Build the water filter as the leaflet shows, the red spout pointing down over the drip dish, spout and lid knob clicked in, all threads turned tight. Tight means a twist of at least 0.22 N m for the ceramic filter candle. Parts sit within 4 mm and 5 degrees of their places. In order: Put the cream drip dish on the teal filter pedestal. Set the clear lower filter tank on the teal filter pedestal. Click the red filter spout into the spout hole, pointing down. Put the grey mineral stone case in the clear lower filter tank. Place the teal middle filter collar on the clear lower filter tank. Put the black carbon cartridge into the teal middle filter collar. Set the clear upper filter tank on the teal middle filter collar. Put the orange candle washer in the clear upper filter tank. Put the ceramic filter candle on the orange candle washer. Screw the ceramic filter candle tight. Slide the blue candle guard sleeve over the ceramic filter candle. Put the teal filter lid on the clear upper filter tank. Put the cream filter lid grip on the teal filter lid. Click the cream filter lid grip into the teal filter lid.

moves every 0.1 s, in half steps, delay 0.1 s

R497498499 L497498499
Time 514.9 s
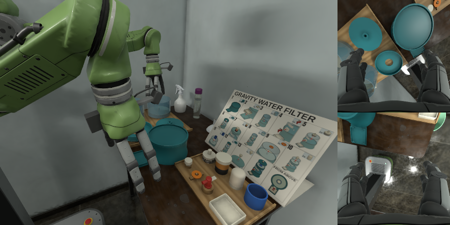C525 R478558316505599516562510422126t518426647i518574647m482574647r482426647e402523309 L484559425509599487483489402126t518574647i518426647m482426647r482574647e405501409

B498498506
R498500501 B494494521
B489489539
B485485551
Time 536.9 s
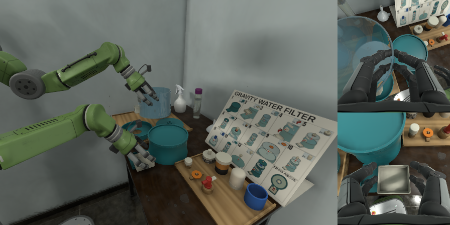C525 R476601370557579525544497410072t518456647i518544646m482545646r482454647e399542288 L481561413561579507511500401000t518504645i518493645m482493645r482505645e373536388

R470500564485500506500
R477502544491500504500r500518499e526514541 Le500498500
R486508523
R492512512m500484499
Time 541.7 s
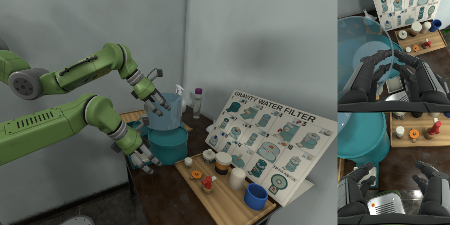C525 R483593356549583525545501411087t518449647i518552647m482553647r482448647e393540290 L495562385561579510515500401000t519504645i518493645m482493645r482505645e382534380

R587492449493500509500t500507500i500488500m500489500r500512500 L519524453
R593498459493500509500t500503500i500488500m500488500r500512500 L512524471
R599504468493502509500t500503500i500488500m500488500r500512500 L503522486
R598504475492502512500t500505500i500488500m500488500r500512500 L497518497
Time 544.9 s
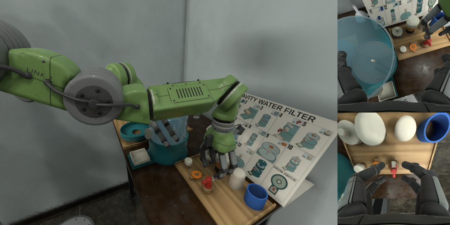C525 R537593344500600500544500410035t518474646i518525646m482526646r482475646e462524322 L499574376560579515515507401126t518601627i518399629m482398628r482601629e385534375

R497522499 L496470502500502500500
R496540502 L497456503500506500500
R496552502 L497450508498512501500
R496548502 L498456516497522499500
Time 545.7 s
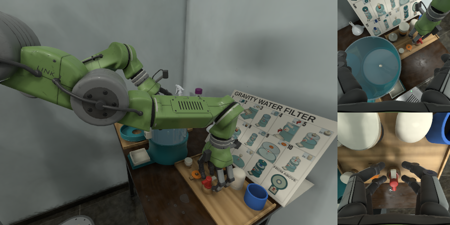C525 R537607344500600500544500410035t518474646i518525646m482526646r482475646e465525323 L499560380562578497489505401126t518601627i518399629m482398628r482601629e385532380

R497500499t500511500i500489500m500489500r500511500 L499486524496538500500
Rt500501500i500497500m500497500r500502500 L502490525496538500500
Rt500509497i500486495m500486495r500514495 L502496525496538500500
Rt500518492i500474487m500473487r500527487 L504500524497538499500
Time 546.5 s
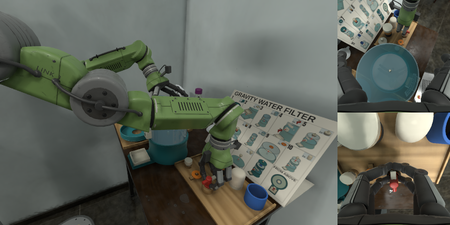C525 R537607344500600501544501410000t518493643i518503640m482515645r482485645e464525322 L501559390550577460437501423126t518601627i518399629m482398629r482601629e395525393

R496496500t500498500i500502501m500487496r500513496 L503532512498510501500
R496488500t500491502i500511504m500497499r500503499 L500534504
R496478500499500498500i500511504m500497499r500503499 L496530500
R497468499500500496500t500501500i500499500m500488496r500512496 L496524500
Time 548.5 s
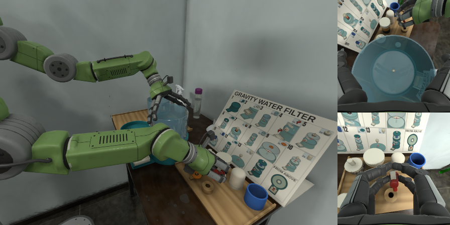C525 R542596346579557524536488408000t518491642i518504641m482515646r482485646e422546310 L503569392547577457431501428126t518601627i518399629m482398629r482605626e400523397

R436520513519496466500t500493503i500510504m500496499r500504499 Lm500501501r500494505
R420526516520496466500t500508497i500490496m500480492r500519492 L492522497r500493506
R408530519521494467500t500521490i500473484m500467482r500533482 Lr500493505
R399532522520494470500t500522488i500470481m500464478r500536478
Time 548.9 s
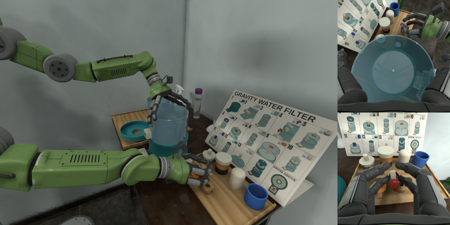C525 R527600348589532532536492407001t518490643i518507642m482515646r482485646e407548305 L503569392547577457431501428126t518601627i518399629m482397628r482604627e400523397

R396528526521494472500t500514492i500481487m500465479r500535479
R397520528518494475500t500507497i500490495m500473487r500527487
R401508532515494479500t500499500i500499500m500482493r500518493 Lm500504503
R403496538513496484500t500493502i500508504m500492497r500508497
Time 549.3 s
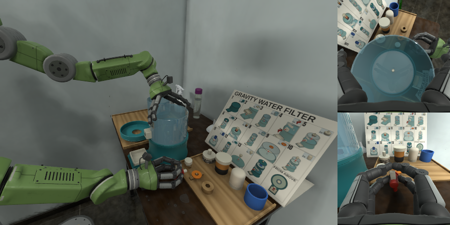C525 R505603354592509539539497408000t518492641i518503640m482515646r482485645e399548299 L502569392547577457431501428126t518601627i518399629m482396627r482601629e400523397

R407486541510496487500t500490503i500513505m500498499r500502499
R411474546507496491500t500494503i500510504m500496499r500504499 Lm500504503r500497502
R412466549504498494500t500508497i500490495m500480491r500520491
R416456554t500521490i500472484m500467482r500533482 Lr500498502
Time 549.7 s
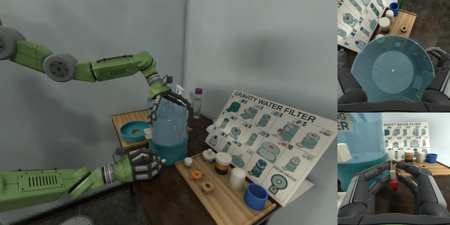C525 R485599362591499541541500409014t518484644i518513644m482516646r482484646e400547289 L502569392547577457431501428126t518601627i518399629m482397628r482601629e400523397

R418452558500498500500t500522489i500470482m500464478r500536478 Lm500504503
R416448559499498503500t500514492i500481488m500465479r500535479
R423450556499498503500t500507497i500490495m500473487r500526487
R452462550t500500499i500499500m500482493r500518493
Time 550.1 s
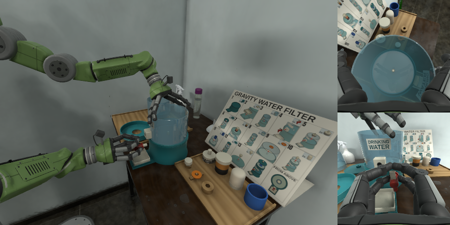C525 R467588373591499541541500409000t518493641i518503640m482515645r482486645e411545283 L503569392547577457431501428126t518600627i518399629m482398628r482603627e400523397

R477474540t500493502i500508503m500492497r500508497
R492488523t500490503i500513505m500498499r500502499 Lr500495504
R498496510501498502500t500493503i500510504m500496499r500504499
Rt500508497i500490495m500480491r500520491
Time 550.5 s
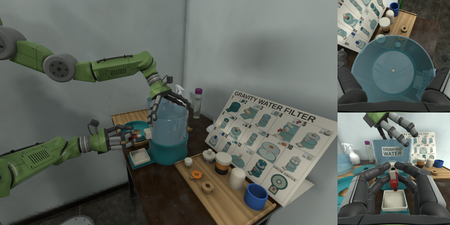C525 R462584379591500542542500409011t518484644i518512644m482516646r482484646e414546287 L503569392547577457431501428126t518600627i518399629m482398628r482603628e400523397

Rt500521490i500473484m500467482r500533482 Lr500495504
Rt500522489i500471482m500463478r500536478
Rt500514493i500481489m500465480r500535480 Lr500495504
R502502504t500507497i500490496m500473487r500526487 Lr500494504
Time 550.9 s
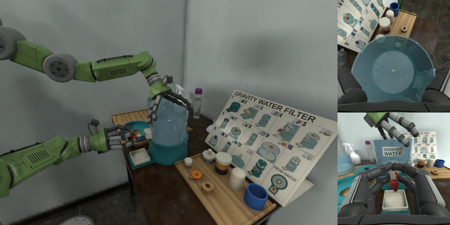C525 R462584379591500542542500409000t518493641i518503639m482515645r482486645e414546287 L503569392547577457431501428126t518601627i518399629m482398628r482603628e400523397

R503502503t500500499i500499501m500482493r500518493
R503502501t500493502i500508503m500492497r500508497 Lr500495504
Rt500490503i500513505m500498499r500502499
Rt500493503i500510504m500496499r500504499
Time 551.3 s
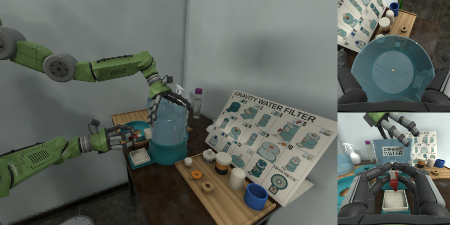C525 R462584379591500542542500409003t518488643i518507642m482516646r482485646e413546287 L502569392547577457431501428126t518601627i518399629m482398628r482602629e400523397

Rt500508497i500490495m500480491r500520491 Lr500496503
Rt500521490i500473484m500467482r500533482
Rt500522489i500471482m500464478r500536478
Rt500512494i500483490m500466481r500533481
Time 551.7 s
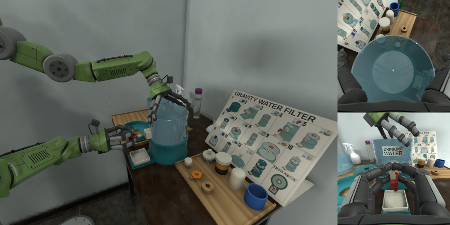C525 R462584379591500542542500409000t518493641i518503639m482515645r482486645e413546287 L503569392547577457431501428126t518601627i518399629m482398628r482602628e400523397

Rt500505497i500492496m500475488r500525488
Rt500499500i500501501m500484493r500516493
Rt500492503i500510505m500494498r500506498
Rt500490504i500513506m500498500r500502500
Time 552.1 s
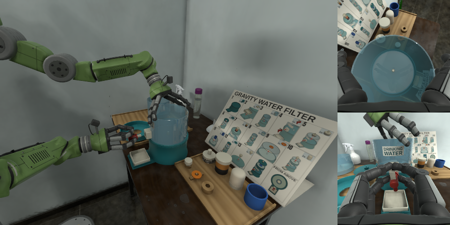C525 R462584379591500542542500409000t518491642i518504640m482515646r482485646e413546287 L503569392547577457431501428126t518601627i518399629m482398628r482602628e400523397

Rt500496502i500506503m500492498r500507498
Rt500511496i500486493m500477490r500522490
Rt500523488i500470481m500465479r500535479 Lr500496503
Rt500520489i500472483m500464478r500536478
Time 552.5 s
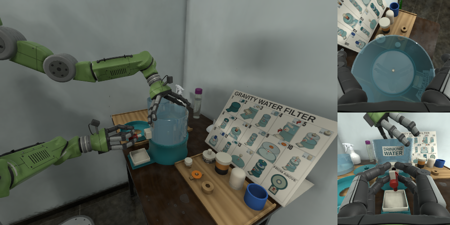C525 R462584379591500542542500409000t518491642i518505641m482515646r482485646e413546287 L503569392547577457431501428126t518601627i518399629m482398628r482602628e400523397

Rt500512493i500483490m500467481r500533481
Rt500506497i500492496m500475488r500525488
Rt500499500i500501501m500484494r500516494
Rt500492503i500510505m500494498r500506498
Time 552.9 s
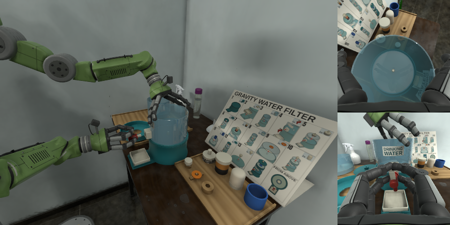C525 R462584379591500542542500409000t518492642i518503640m482515646r482485646e413546287 L503569392547577457431501428126t518601627i518399629m482398628r482602628e400523397

Rt500490503i500513505m500498499r500503499
Rt500496501i500506502m500493497r500508497
Rt500511496i500486493m500477490r500523490
Rt500523489i500470482m500465480r500535480 Lm500503503r500497503
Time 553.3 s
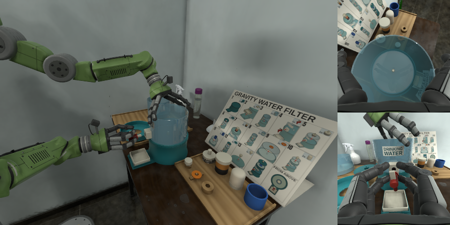C525 R462584379591500542542500409012t518485644i518512644m482516646r482484646e413546287 L503569392547577457431501428126t518601627i518399629m482398628r482602628e400523397

Rt500520489i500473483m500464478r500536478
Rt500513493i500483490m500467481r500533481
Rt500506497i500492496m500475488r500525488 Lr500495504
Rt500499501i500501501m500484494r500516494 Lm500506505r500494505
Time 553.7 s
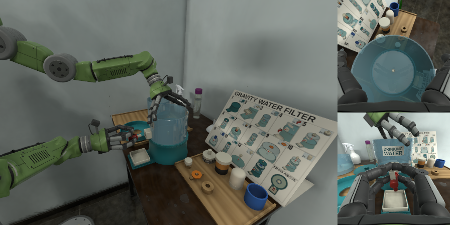C525 R462584379591500542542500409000t518493641i518503640m482515645r482486646e413546287 L503569392547577457431501428126t518600627i518399629m482396627r482604627e400523397

Rt500492503i500510505m500494498r500506498 Lr500494505
Rt500490503i500513505m500498499r500502499 Lr500494505
Rt500493502i500510504m500497499 Lm500506505
Rt500508497i500490495m500481492r500518492 Lm500507505
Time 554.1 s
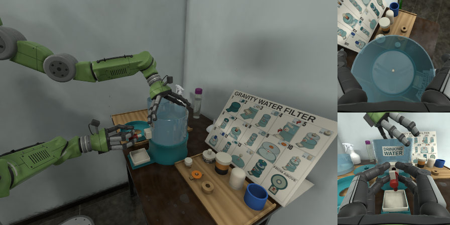C525 R462584379591500542542500409013t518484645i518513644m482516646r482484646e413546287 L503569392547577457431501428126t518601627i518399629m482396627r482603628e400523397

Rt500521491i500472485m500468483r500532483 Lr500493505
Rt500523488i500469481m500464478r500536478 Lm500506505
Rt500513493i500482489m500467481r500534481
Rt500506497i500491496m500475488r500525488 L495524498
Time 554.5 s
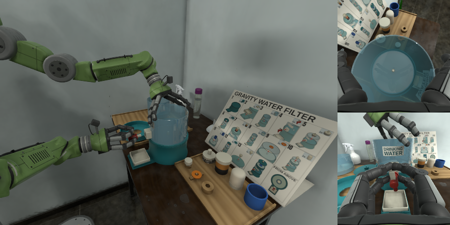C525 R462584379591500542542500409000t518493642i518503640m482515645r482485645e413546287 L503569392547577457431501428126t518601627i518399629m482398628r482602629e400523397

Rt500499500i500500501m500484494r500516494
Rt500492502i500510504m500494498r500506498
Rt500490503i500513505m500498499r500502499 Lr500496504
Rt500495502i500507503m500494498r500506498 Lm500507505r500496503
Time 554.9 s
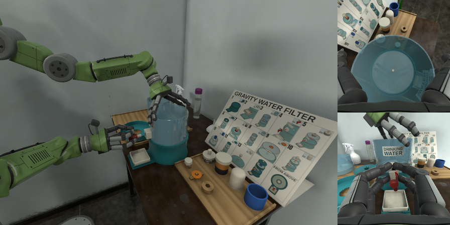C525 R462584379591500542542500409004t518488643i518508642m482516646r482484646e413546287 L502569392547577457431501428126t518600627i518399629m482397628r482601629e400523397

Rt500510496i500487493m500479490r500521490
Rt500522490i500471483m500466481r500534481 Lm500507505
R502500504501502502500t500521489i500472482m500464478r500536478
R504500505503502503500t500511494i500485491m500469483r500531483 L495526498m500505504r500495504
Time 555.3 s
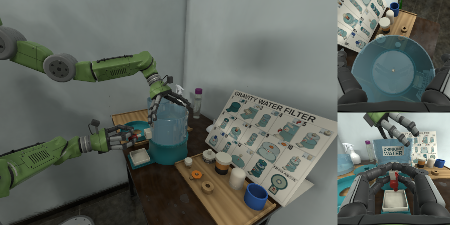C525 R462584379591500542542501409000t518492642i518503640m482515645r482485645e413546287 L503569392547577457431501428126t518601627i518399629m482399629r482602628e400523397

R508498508507502506500t500504498i500494498m500478490r500522490 L495528498
R510498509508502510500t500497501i500503502m500487495r500513495
R514498512508504510500t500491503i500513505m500497499r500503499 L492532497m500505504
R515500511508504508500t500491503i500513505m500498500r500502500 L492534497
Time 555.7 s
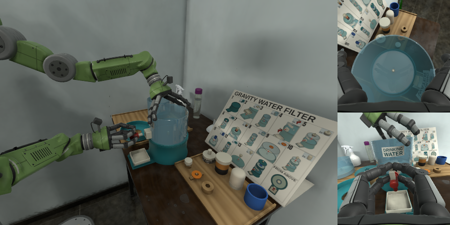C525 R464584381591503540540507409000t518490642i518504641m482515646r482485645e413546288 L503569392547577457431501428126t518600627i518399629m482398629r482603628e400523397

R517500510t500501500i500501500m500488496r500512496 L492536497m500505504
R518500508501500502500t500515493i500480489m500473487r500527487 L492538497
R516500506t500524488i500468480m500463478r500537478 L492540497
R515500509t500517491i500476486 L491542495
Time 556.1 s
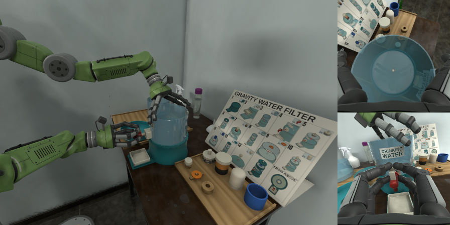C525 R467584382592504539539511408000t518492641i518504640m482516646r482486645e412546289 L503569392547577457431501428126t518600627i518399629m482397628r482603628e400523397

R514500512t500511495i500485492m500468483r500530484 L490544496r500494505
R516500513t500504498i500494498m500476490r500521490 L487548495
R521498515t500497501i500503502m500486495r500512496 L484550494
R526498515t500490503i500512505m500496499r500502499 L484552492
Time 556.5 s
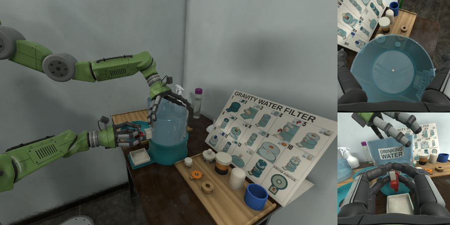C525 R469584383592505539538511408000t518492642i518503640m482516646r482487645e411546290 L502569392547577457431502428126t518601627i518399629m482396627r482603628e400523397

R529500518t500491503i500512505m500496500r500501500 L481554491m500508506
R532500519t500501500i500500499m500487496r500510497 L478556490
R532500519t500515493i500480489m500472487r500523489 L478556490m500510508
R529500518t500524488i500469481m500461480r500533482 L478556490
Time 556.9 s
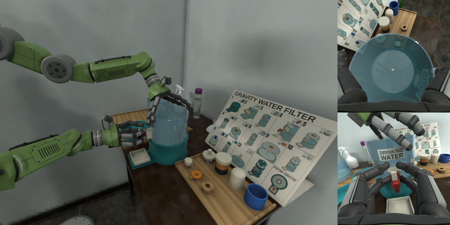C525 R471584384592505539539510408007t518487644i518510643m482519645r482487643e410546291 L501570391548577458430505429126t518601627i518399629m482394625r482602629e399524396

Rt500517491i500477486 L481554491m500512509
R526500515t500511494i500485492m500466485r500528487 L487548490m500514511
R521500513t500504498i500494498m500475492r500519493 L492536492
R515500511t500497501i500503502m500484497r500510498 L496522495m500516512r500496503
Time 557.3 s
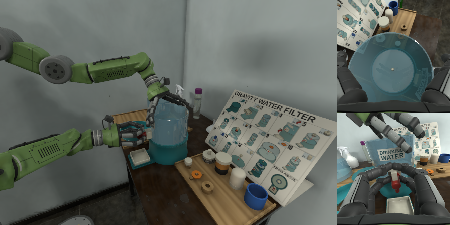C525 R472584384592506539539510408000t518493642i518503640m482518644r482487643e410546291 L501570391548577459429506429126t518601627i518399629m482393624r482601629e398525396

R508500510t500490503i500512505m500494501r500500502 L501510497m500517512
R503500507t500491503i500513505m500495501 L504496498m500516511r500497503
R502500506t500501500i500501500m500485496r500509498 L503480497m500514510r500498502
R502498504t500515494i500480490m500471488r500522490 L500468496m500511507r500498502
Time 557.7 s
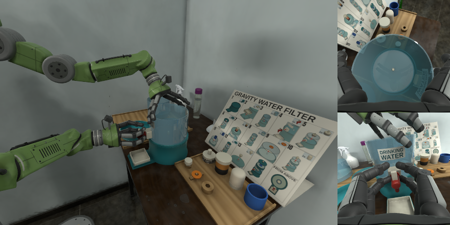C525 R471584384592505539539510408014t518484645i518513645m482519646r482487644e410546291 L502568392547577457430503428126t518601627i518399629m482401631r482601630e399524396

R501498502t500524487i500468480m500461478r500533481 L498460494r500500501
R500498500t500517491i500476485m500462479 L498464496m500505503r500503498
R497498499t500511494i500485491m500467483r500529485 L499480498m500499500r500503497
R496500500t500504498i500494497m500476490r500521491 L498492501m500491495
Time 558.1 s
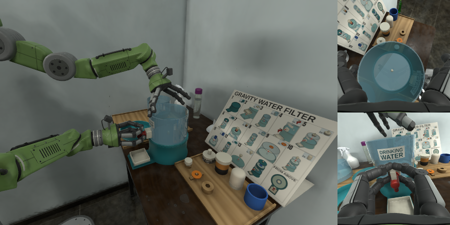C525 R471584384592505540539511409000t518493642i518503640m482516645r482486645e411546291 L502561391547577456431500428126t518601627i518399629m482409636r482601630e400522397

R495500498t500497501i500503502m500486495r500512496 Lm500490494
Rt500490503i500513505m500496499r500502500 Lm500493495
Rt500491503m500497499r500501500 Lm500496497
Rt500501500i500500501m500487495r500511496
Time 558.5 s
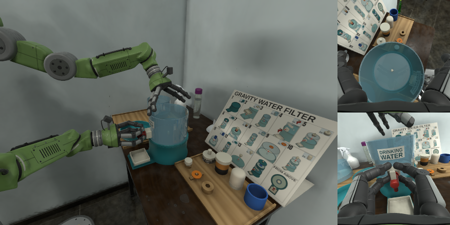C525 R471584384592504539539511408008t518486644i518510643m482517646r482485646e411546290 L502561392546577455431500428126t518600627i518399629m482399630r482602629e400521397

Rt500515493i500480490m500472487r500526487
Rt500524488i500468481m500463478r500536479
Rt500517491i500476484r500535479
Rt500511495i500485491m500469483r500530483
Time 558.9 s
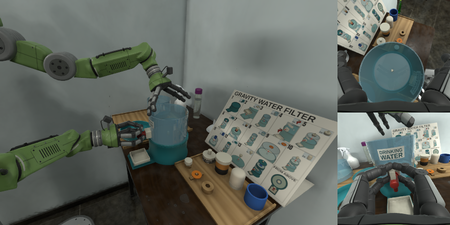C525 R470584384592504540539511409000t518493641i518503640m482515646r482486645e411546290 L502561392546577455431500428126t518600627i518399629m482397629r482602629e400521397

R496498500t500504498i500493497m500477490r500522490
R495498498t500497501i500503501m500487495r500513495
Rt500490503i500512504m500497499r500503499
R497498499t500491503i500512504m500497499r500502499
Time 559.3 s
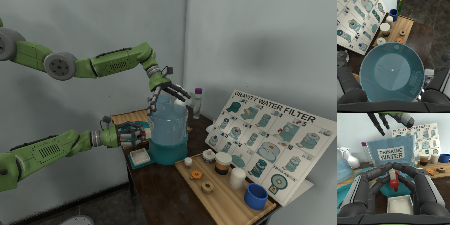C525 R470584384592504540539511408000t518490642i518505641m482516646r482485646e411546290 L502561392546577455431500428126t518601627i518399629m482397629r482602629e400521397

Rt500501500i500500501m500487495r500512496
Rt500515493i500480490m500473487r500526487
Rt500523488i500469481m500463478r500536478
Rt500517491i500476485r500535479
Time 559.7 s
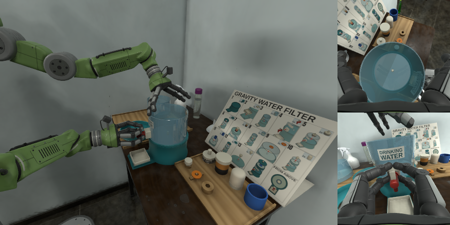C525 R470584384592504539539511408000t518492641i518504640m482515646r482486645e411546290 L502561392546577455431500428126t518601627i518399629m482397629r482602629e400521397

Rt500512494i500482489m500466481r500533481
Rt500505498i500491496m500475488r500525488
Rt500499500i500500501m500484493r500516493
Rt500492503i500509504m500494498r500506498
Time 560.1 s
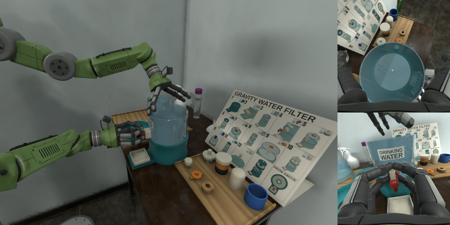C525 R470584384592504539539511408000t518492642i518504641m482515646r482485645e411546290 L502561392546577455431500428126t518601627i518399629m482397629r482602629e400521397

Rt500490503i500513504m500497499r500502499
Rt500497501i500504501m500491497r500509497
Rt500512495i500485492m500476489r500524489
Rt500523489i500469482m500464479r500536479
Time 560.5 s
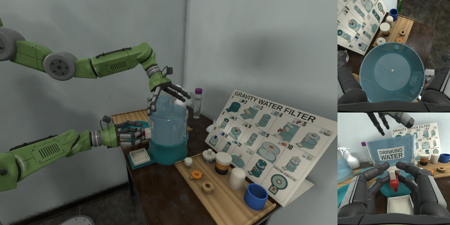C525 R470584384592504539539511408010t518485644i518511644m482516646r482485646e411546290 L502561392546577455431500428126t518601627i518399629m482397629r482602629e400521397

Rt500519490m500464478
Rt500511495i500485492m500469483r500530484
Rt500504498i500494498m500477490r500522490
Rt500497501i500503502m500487495r500513495
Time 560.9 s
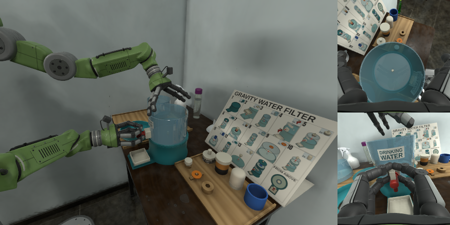C525 R470584384592504540539511409000t518492642i518503640m482515646r482486645e411546290 L502561392546577455431500428126t518601627i518399629m482397629r482602629e400521397

Rt500490503i500512505m500497499r500503499
Rt500491503i500513504m500497499r500502499
Rt500499500i500502500m500489496r500510496
Rt500515494i500482490m500474488r500525488
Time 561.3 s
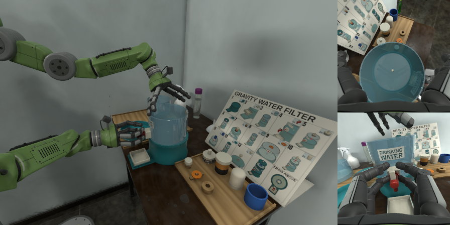C525 R470584384592504539539511408014t518483645i518513644m482516646r482484646e411546290 L502561392546577455431500428126t518601627i518399629m482397629r482602629e400521397

Rt500524488i500468481m500463478r500536479
Ri500475485
Rt500511494i500484491m500468482r500531483
Rt500505497i500494497m500477488r500523489
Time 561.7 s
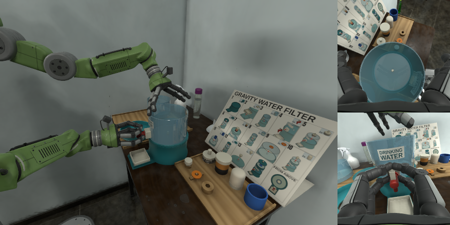C525 R470584384592504539539511408000t518493641i518502639m482515646r482485645e411546290 L502561392546577455431500428126t518601627i518399629m482397629r482602629e400521397

Rt500498501i500503502m500486495r500514495
Rt500491503i500512505m500496499r500504499
Rt500491503i500513505m500498499r500502499
Rt500499500i500502501m500489496r500510496
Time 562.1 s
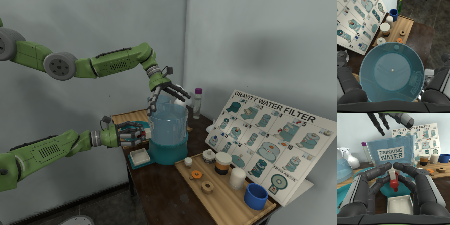C525 R470584384592504539539511408007t518487644i518509643m482516646r482484646e411546290 L502561392546577455431500428126t518601627i518399629m482397629r482602629e400521397

Rt500514494i500482491m500474488r500525488
Rt500524488i500468481m500463478r500536479
Rt500518490i500475484
Rt500511494i500484490m500468482r500532482
